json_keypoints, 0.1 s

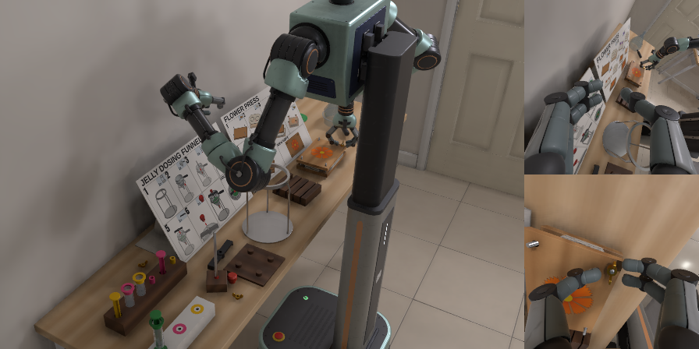R 155 -394 49, 0 0 -100, -91 -41 0, 26, tips 0 -22 129, 12 21 130, -12 21 130. L 399 133 388, 6 -80 -59, -89 -32 34, 25, tips 0 22 145, 12 -20 146, -12 -21 146. Base. Camera -539 1472 1229, 41 -72 -56, -87 -50 1
{"right": {"points": [155.0, -394.5, 169.0, 175.8, -384.9, 49.1, 134.3, -403.8, 49.0], "thumb": [0.0, -21.9, 129.0], "index": [11.5, 20.8, 130.4], "middle": [-11.5, 20.7, 130.4]}, "left": {"points": [391.9, 229.8, 458.8, 379.0, 126.4, 395.2, 419.1, 140.6, 379.9], "thumb": [0.0, 21.7, 145.3], "index": [11.5, -20.5, 146.2], "middle": [-11.5, -20.9, 146.3]}, "base": [0.0, 0.0, 0.000]}

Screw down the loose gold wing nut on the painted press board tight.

{"right": {"points": [155.1, -394.2, 168.7, 175.8, -382.0, 48.7, 134.5, -406.1, 48.7], "thumb": [0.0, -24.4, 129.1], "index": [11.5, 23.4, 130.3], "middle": [-11.5, 23.3, 130.4]}, "left": {"points": [392.0, 229.7, 458.8, 378.9, 126.2, 395.3, 419.3, 140.6, 379.8], "middle": [-11.5, -20.7, 146.3]}, "base": [-0.2, 0.0, 0.000]}
